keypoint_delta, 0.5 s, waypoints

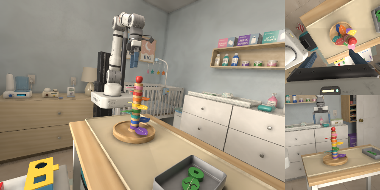R -55 -43 733, 1 100 0, 24 -1 -97, 110. Base. Camera 320, 2 16 99, 99 -10 0

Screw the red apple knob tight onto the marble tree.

done
